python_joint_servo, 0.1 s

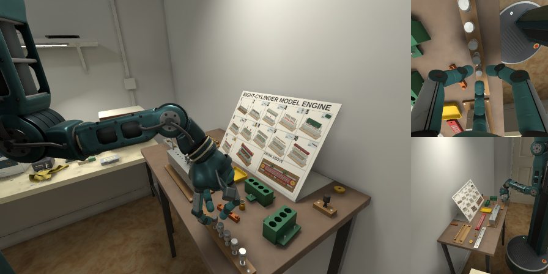R joints 62 -10 108 -12 -60 -161, 205 -279 63, 0 0 -100, -20 98 0, 25, tips 0 -21 152, 18 10 152, -18 10 153. Torso joints 821. Base. Camera -116 -415 395, 85 38 -37, 38 -92 -7
arm.servo_j([1.087, -0.180, 1.889, -0.209, -1.043, -2.811])
arm.gripper.move(0.025)
arm.move_thumb(0.000, -0.021, 0.152)
arm.move_index(0.018, 0.010, 0.152)
arm.move_middle(-0.018, 0.010, 0.153)
torso.move(0.821)
base.move(0.000, 0.000, 0.000)

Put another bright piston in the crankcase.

arm.servo_j([1.083, -0.181, 1.849, -0.218, -1.002, -2.795])
arm.gripper.move(0.026)
arm.move_thumb(0.000, -0.022, 0.152)
arm.move_index(0.019, 0.011, 0.152)
arm.move_middle(-0.019, 0.011, 0.153)
